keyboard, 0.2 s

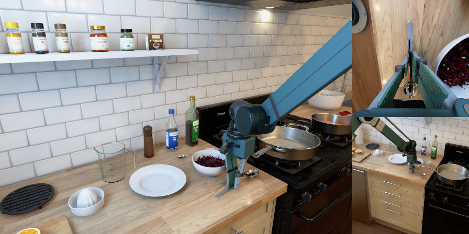R 237 549 816, 0 100 0, -58 0 81, 12. Camera 573, 0 31 95, 100 1 0

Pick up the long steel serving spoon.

> r7 x12
